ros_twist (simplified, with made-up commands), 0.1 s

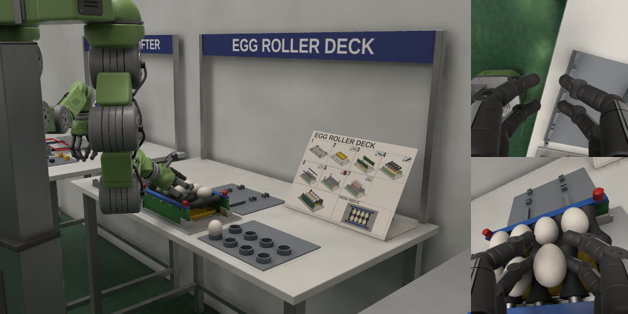R 492 -50 961, 87 -8 -49, -29 -89 -36, 32, tips 18 -24 147, 18 24 147, -18 26 147, -18 -26 147. L 517 474 989, 0 0 -100, 100 -5 0, 22, tips 18 18 147, 18 -19 147, -18 -19 147, -18 19 146. Base. Camera -735 -1071 1434, 81 54 -23, 55 -83 0

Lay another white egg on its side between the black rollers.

right_twist: {linear: {x: -0.002, y: -0.007, z: -0.010}, angular: {x: -0.04, y: -0.03, z: 0.00}}
right_gripper: {position: 0.032}
right_thumb: {thumb_x: 0.000, thumb_y: 0.000, thumb_z: 0.000}
right_index: {index_x: 0.000, index_y: 0.000, index_z: 0.000}
right_middle: {middle_x: 0.000, middle_y: 0.000, middle_z: 0.000}
right_ring: {ring_x: 0.000, ring_y: 0.000, ring_z: 0.000}
left_twist: {linear: {x: 0.000, y: 0.000, z: 0.000}, angular: {x: 0.00, y: 0.00, z: 0.00}}
left_gripper: {position: 0.022}
left_thumb: {thumb_x: 0.000, thumb_y: 0.000, thumb_z: 0.000}
left_index: {index_x: 0.000, index_y: 0.000, index_z: 0.000}
left_middle: {middle_x: 0.000, middle_y: 0.000, middle_z: 0.000}
left_ring: {ring_x: 0.000, ring_y: 0.000, ring_z: 0.000}
cmd_vel: {linear: {x: 0.000, y: 0.000}, angular: {z: 0.00}}
